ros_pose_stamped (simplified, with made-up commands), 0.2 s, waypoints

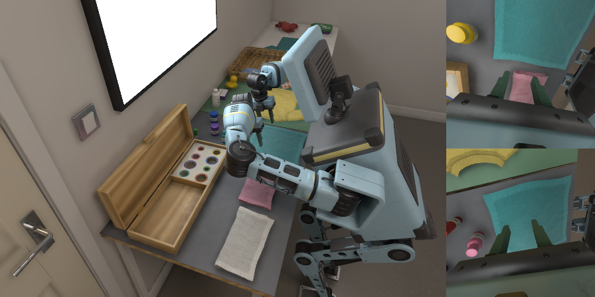R 441 -234 85, -30 1 -96, -96 0 30, 45. L 447 -47 85, -29 0 -96, -96 -1 29, 45. Base. Camera 205 933 899, 28 -71 -64, -93 -36 -2
right_pose: {position: {x: 0.4414, y: -0.2343, z: 0.0851}, orientation: {x: 0.699, y: -0.699, z: -0.107, w: 0.104}}
right_gripper: {position: 0.0450}
left_pose: {position: {x: 0.4467, y: -0.0467, z: 0.0851}, orientation: {x: 0.702, y: -0.697, z: -0.104, w: 0.105}}
left_gripper: {position: 0.0450}
base: {forward: 0.0000, left: 0.0000, turn_left: 0.000}

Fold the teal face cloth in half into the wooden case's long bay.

right_pose: {position: {x: 0.4414, y: -0.2340, z: 0.0852}, orientation: {x: 0.699, y: -0.699, z: -0.107, w: 0.104}}
left_pose: {position: {x: 0.4464, y: -0.0462, z: 0.0848}, orientation: {x: 0.702, y: -0.697, z: -0.103, w: 0.106}}
base: {forward: 0.0000, left: -0.0250, turn_left: 0.000}
